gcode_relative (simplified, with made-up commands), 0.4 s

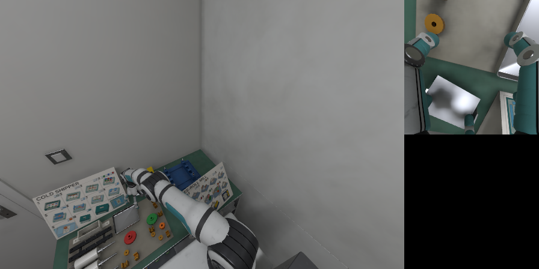R 715 242 54, -4 0 -100, 60 80 -2, 149, tips 0 -82 146, 78 -26 147, 49 67 147, -53 64 146, -81 -19 147. Base. Camera 17 141 1033, 67 -44 -60, -55 -83 0

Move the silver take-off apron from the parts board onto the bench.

G91 G1 X2.9 Y-1.4 Z0.1 A0.0 B0.0 C0.0 S134.2
M100 (thumb) 0.0 4.9 0.0
M100 (index) -6.1 2.2 -0.1
M100 (middle) -5.2 -6.0 -0.1
M100 (ring) 3.8 -44.0 17.6
M100 (little) 29.2 32.1 19.3
